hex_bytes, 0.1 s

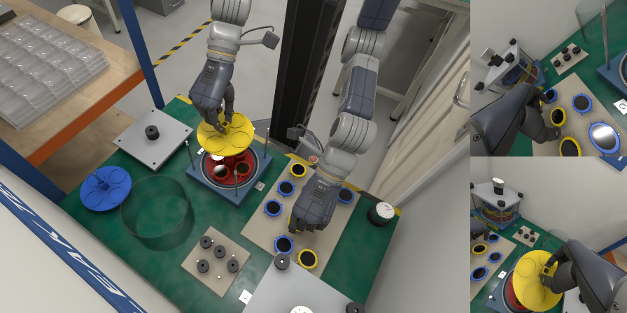R -34 492 403, 15 98 -11, -57 -1 -82, 5, tips 15 31 124, 16 57 125, 7 45 62, -10 43 56, -22 42 50. L 141 639 242, 0 100 0, 53 0 85, 36, tips 15 -12 125, 15 -81 126, 6 -44 74, -10 -41 66, -21 -39 60. Base. Camera 691, -1 84 54, 100 2 0

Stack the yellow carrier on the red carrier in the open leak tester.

7EA7F8872800800800FFF800800800800800800800800800800800800800800800800800800800800800A08800800800800800800800800800800800800800800800800800800
